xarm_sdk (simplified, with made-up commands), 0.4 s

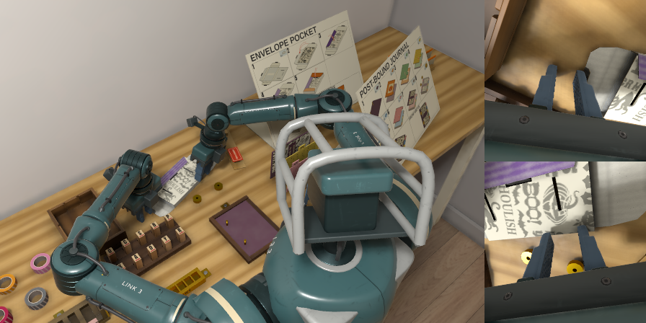R 546 -52 31, 9 25 -97, 35 -91 -20, 32. L 533 152 16, 8 3 -100, 33 -94 0, 23. Base. Camera -224 403 1010, 54 -42 -72, -62 -79 0
right.set_servo_cartesian([546.2, -51.7, 30.6, -168.1, -9.5, 18.9])
right.set_gripper_position(249)
left.set_servo_cartesian([533.1, 151.7, 16.4, 179.9, -4.9, 19.3])
left.set_gripper_position(176)
base.move(0.0, 0.0, 0.0)

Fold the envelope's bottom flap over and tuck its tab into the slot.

right.set_servo_cartesian([545.7, -51.3, 25.4, -167.8, -9.2, 18.9])
right.set_gripper_position(251)
left.set_servo_cartesian([533.3, 152.1, 12.9, 180.1, -4.9, 19.3])
base.move(0.0, 0.1, 0.0)
